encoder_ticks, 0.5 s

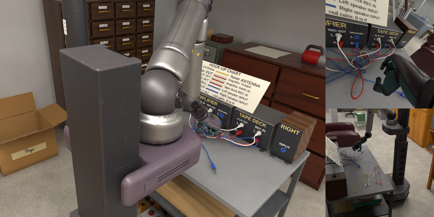R joints -26 58 -2 114 47 -34 18, 510 133 77, 17 21 -96, 81 -59 1, 14, tips 17 27 106, 17 67 108, 6 43 74, -10 40 66, -21 39 59. Torso joints 820. Base. Camera -344 -416 697, 63 62 -46, 72 -69 6
1749,2711,2025,3346,2587,1666,2254,14,17,27,106,17,67,108,6,43,74,-10,40,66,-21,39,59,820,0,0,2048

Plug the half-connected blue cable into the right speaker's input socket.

2009,2697,2064,3497,1850,1550,2292,14,17,26,106,17,67,108,6,43,74,-10,40,66,-21,39,59,820,0,0,2048
